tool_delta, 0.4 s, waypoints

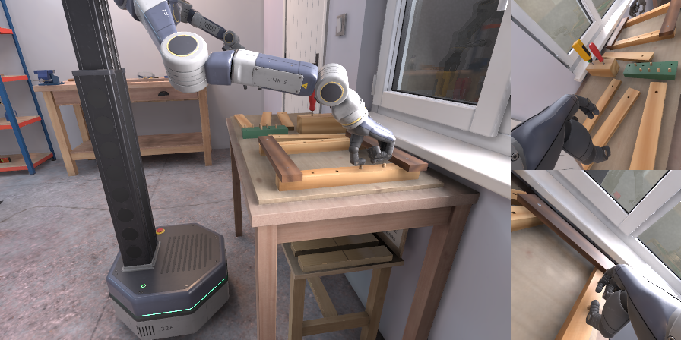R 273 253 619, 6 100 1, 97 -6 24, 7, tips 18 32 104, 18 63 108, 6 44 74, -10 40 66, -21 39 60. L -15 127 1331, 0 100 0, -90 0 44, 60, tips 15 -9 125, 23 -84 126, 6 -84 125, -10 -40 66, -22 -39 59. Base. Camera 1065, -1 39 92, 100 2 0

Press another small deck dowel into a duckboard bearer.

R501499515500500500502t500498504i500500500m500500500r500500500l500500500 L500499501500500500501t500500500i500500500m500500500r500500500l500500500 B500500500
